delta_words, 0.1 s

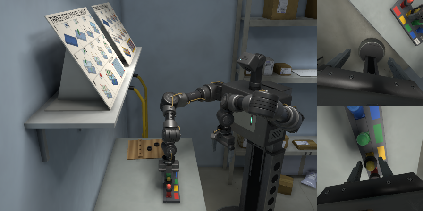R 48 984 1318, 0 100 -1, 100 0 -2, 47. L 317 774 1249, 0 100 0, -50 0 87, 110. Base. Camera 1060, 0 37 93, 100 1 0

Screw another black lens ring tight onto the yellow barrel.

R up 1 ccw 31 L right 0 B500500500
